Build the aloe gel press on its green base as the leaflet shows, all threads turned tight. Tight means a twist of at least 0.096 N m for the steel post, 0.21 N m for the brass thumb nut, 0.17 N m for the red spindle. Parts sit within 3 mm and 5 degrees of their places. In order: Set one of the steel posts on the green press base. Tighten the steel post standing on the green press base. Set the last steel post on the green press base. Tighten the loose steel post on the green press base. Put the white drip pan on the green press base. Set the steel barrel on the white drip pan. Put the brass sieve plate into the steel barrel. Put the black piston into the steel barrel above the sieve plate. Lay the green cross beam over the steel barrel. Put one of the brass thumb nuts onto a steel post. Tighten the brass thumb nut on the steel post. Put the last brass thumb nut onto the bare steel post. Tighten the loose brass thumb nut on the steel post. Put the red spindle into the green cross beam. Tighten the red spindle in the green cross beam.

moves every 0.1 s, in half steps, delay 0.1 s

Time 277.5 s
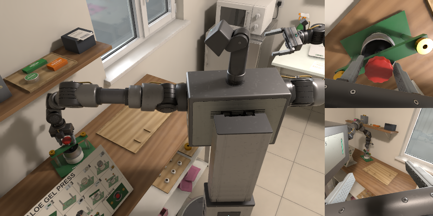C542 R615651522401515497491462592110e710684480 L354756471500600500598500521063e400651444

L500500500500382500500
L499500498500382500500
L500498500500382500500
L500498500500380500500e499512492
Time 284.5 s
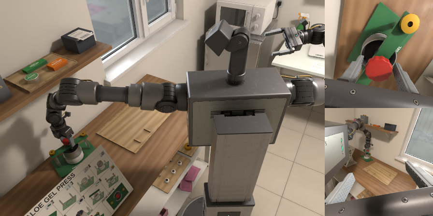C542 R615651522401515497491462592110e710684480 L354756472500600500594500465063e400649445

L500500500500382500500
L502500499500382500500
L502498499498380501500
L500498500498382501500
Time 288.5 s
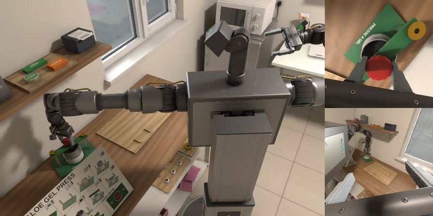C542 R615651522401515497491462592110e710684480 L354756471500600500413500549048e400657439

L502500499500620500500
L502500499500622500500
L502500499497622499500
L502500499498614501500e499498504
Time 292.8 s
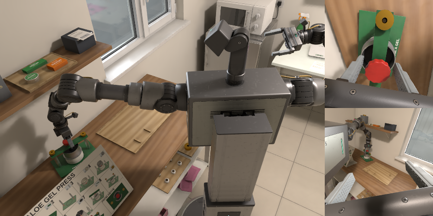C542 R615651522401515497491462592110e710684480 L357755474500600500560500420064e401645447

L582470537496510512500e512454485
L592474534496514518515e513456483
L592476541502516525500
L588480553508516529500
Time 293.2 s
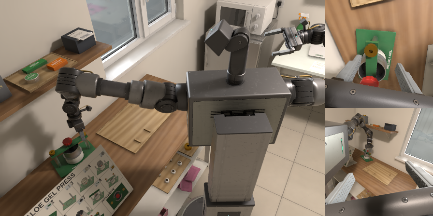C542 R615651522401515497491462592110e710684480 L376749482488599498553505415079e404634444

L575484572520518533500
L564488588529520537500
L557488599534520539500
L551488599535518541500
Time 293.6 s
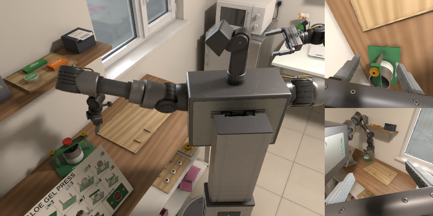C542 R615651522401515497491462592110e710684480 L391745498464592517536531412079e403637446

L546488592535516541500
L540488579529514536500
L529490560522510526500
L519494538515506518500
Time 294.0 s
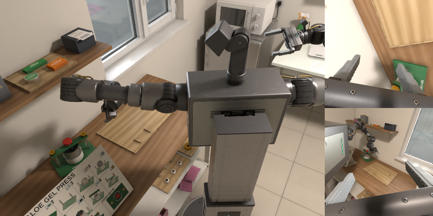C542 R615651522401515497491462592110e710684480 L400743515447575540517555418079e400652451

L508498518
hold
L499500498501500502500
L499500498
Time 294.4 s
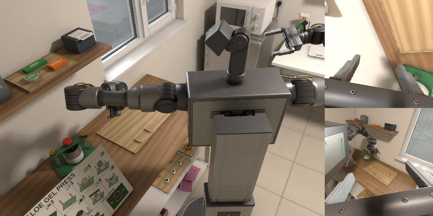C542 R615651522401515497491462592110e710684480 L403742520442567546510562422079e399663454

hold
hold
hold
hold
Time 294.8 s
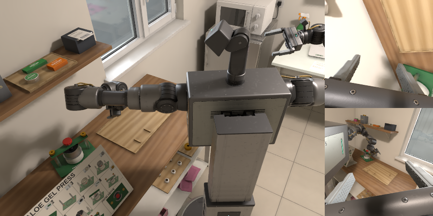C542 R615651522401515497491462592110e710684480 L403742520442567546509562422079e399663454

hold
hold
hold
hold
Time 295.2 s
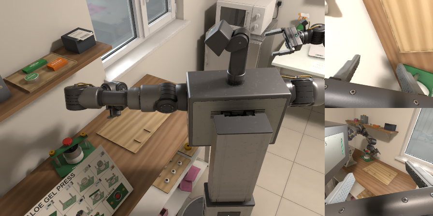C542 R615651522401515497491462592110e710684480 L403742520442567546509562422079e399663454

done
